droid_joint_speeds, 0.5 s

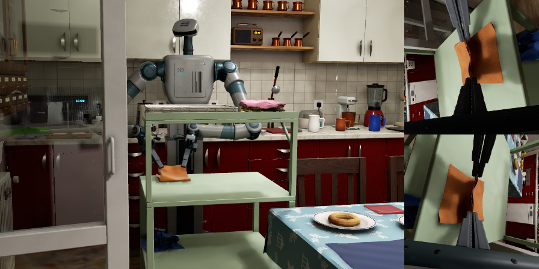R joints -5 45 -30 123 -164 42 -49, 513 -221 861, 70 37 -62, 66 0 75, 2. L joints 40 15 -93 111 -10 -78 1, 512 -102 860, 71 -31 -63, -66 0 -75, 2. Torso joints 839. Base. Camera 2793 -467 1301, -97 20 -12, 20 98 1

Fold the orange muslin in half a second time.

[-0.03, -0.03, 0.05, 0.00, 0.04, 0.01, -0.07, 1.00, 0.00, 0.00, 0.00, 0.00, 0.00, 0.00, 0.00, 1.00, 0.000, 0.000, 0.000, 0.000]
